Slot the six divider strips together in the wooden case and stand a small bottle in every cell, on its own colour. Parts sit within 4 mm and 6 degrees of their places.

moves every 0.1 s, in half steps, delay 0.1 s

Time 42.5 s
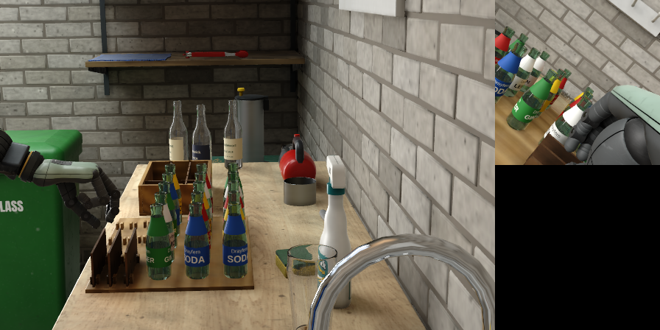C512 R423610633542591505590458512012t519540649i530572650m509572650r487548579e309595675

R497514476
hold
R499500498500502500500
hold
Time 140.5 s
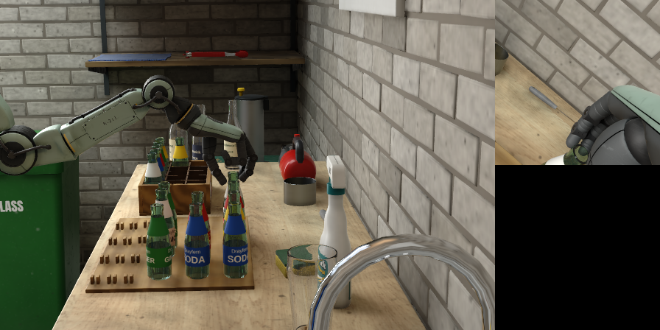C512 R490602691518598502597482514027t520533649i530578650m508580650r487549579e371582672

R500500500t500504500i500495500m500496500
Rt500504500i500495500m500496500
Rt500499500i500500499m500495500
Rt500505499i500497499m500499499
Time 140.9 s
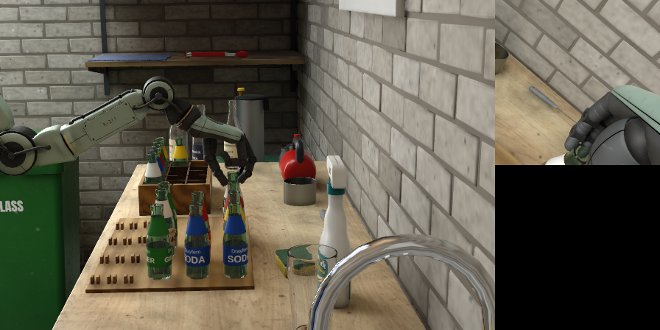C512 R490602691518598502597481513020t520536649i531573651m508575650r487549579e371582672

Rt501513496i499494498m499496498r500500497
Rt501516495i499493498m499496497r500500496
R498496501t501514496i499493498
R498478504i498492498m500494498r500500497
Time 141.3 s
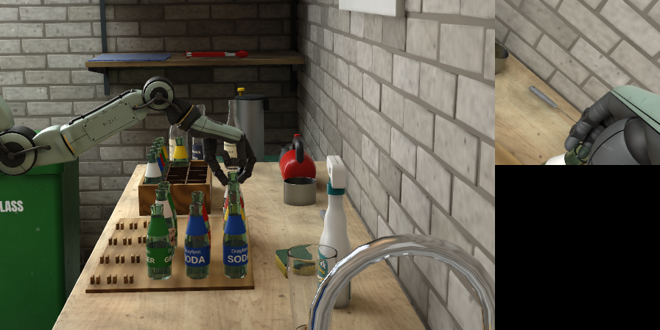C512 R490603691518598502597482513017t519538648i531573650m508575649r487549576e371582672

R492458510i498491497r500500497
R471456537501494497500t503515496i498490497m500493498r500500497
R449464565501488497500t503517495r500501497
R439468576502488499500t503519494i498490497m500493497r500501497
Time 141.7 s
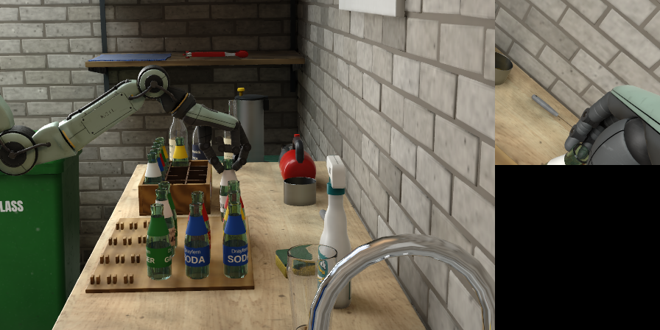C512 R486595696519598503597480516016t519538648i531573650m508574649r487549573e370582673

R438468579503488498500r500501497
R440470578504486500500i498489497r500501497
R440468578503486501500t503519494m500493497
R440468578503486501500
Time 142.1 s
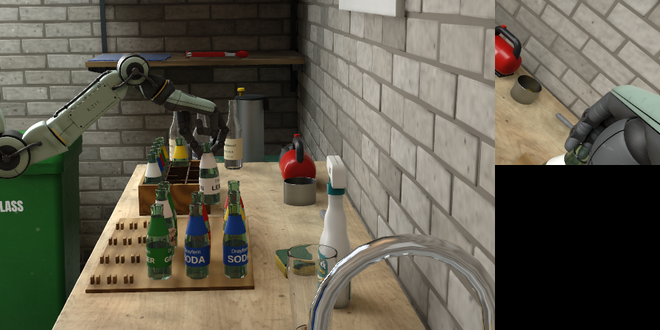C512 R474589712521598506595478524016t519538648i530573650m508574649r487550569e364585678

R438470579503486498500r500501499
R438470579503488498500
R439470576503488501500
R441468575503486501500
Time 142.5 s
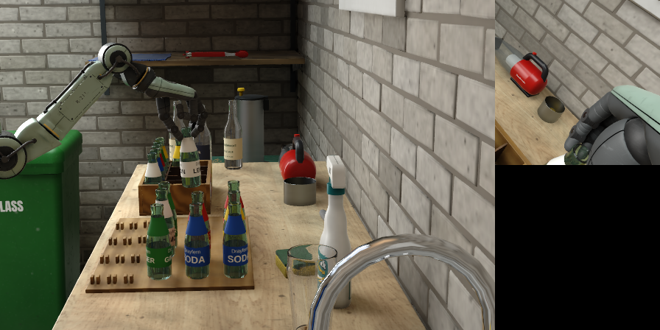C512 R459582731521597510591476534016t519538648i531572650m508574649r487551568e359586683

R444472573504486500500
R458490554503490501500
R475506532502494499500
R490508514502496499500
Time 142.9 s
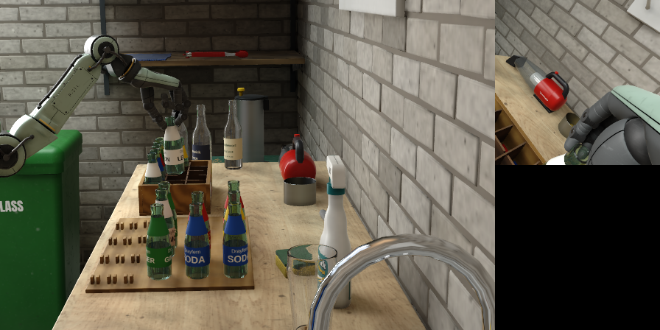C512 R448578745521597514588476541016t519538648i531572650m508574649r487551568e356586688

R497502502
hold
hold
R496516498506500499500
